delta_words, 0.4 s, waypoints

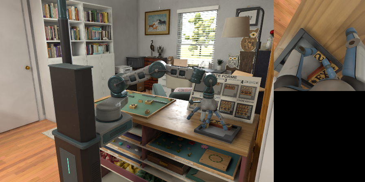R 397 471 1015, 0 100 0, 67 0 75, 30, tips 0 -24 158, 109 0 149, 0 25 158, -109 0 150. Base. Camera 500, 0 26 97, 100 1 0

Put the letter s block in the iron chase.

R down 1 tipaway 0 close 10t500504499i502500499m500494498r498500499 B500500500
